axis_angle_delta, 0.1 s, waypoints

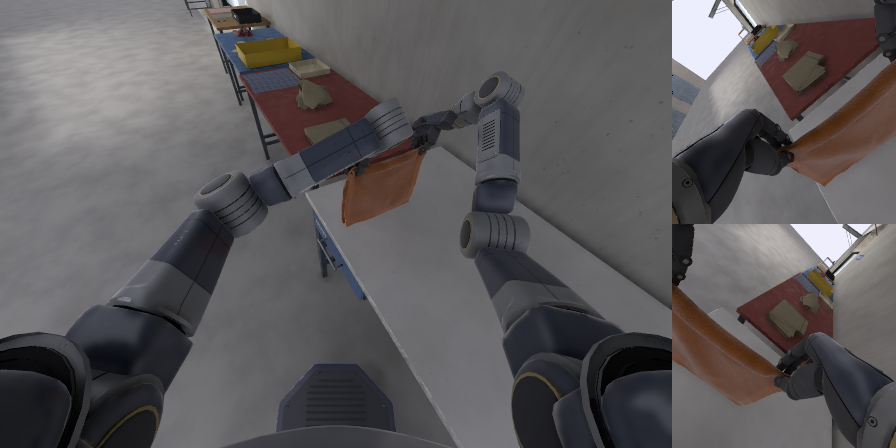R 711 -254 1087, 8 5 -100, 82 56 9, 2, tips 15 38 124, 22 55 126, 5 56 125, -12 50 122, -27 52 109. L 611 -58 1089, 8 3 -100, -93 -34 -9, 3, tips 16 -39 124, 22 -56 126, 3 -57 126, -13 -49 121, -27 -51 109. Base. Head 0 52. Camera 111 -1 1483, 62 0 -79, 0 -100 0

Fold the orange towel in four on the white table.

right position: 0.0 0.0 -0.1; rotation: -0.14 0.98 -0.15 0.3; gripper: 0.0; thumb: 0.6 4.1 -2.4; index: -0.2 -2.3 -1.2; middle: 0.0 -1.1 -0.5; ring: 0.0 -0.1 0.0; little: 0.0 0.0 0.0
left position: 0.1 0.0 0.1; gripper: 0.0; thumb: 0.5 -4.1 -2.3; index: -0.3 2.6 -1.2; middle: 0.2 1.2 -0.6; ring: 0.0 0.0 0.0; little: 0.0 0.0 0.0
base: 0.0 0.0 0.0
head: -0.1 0.0
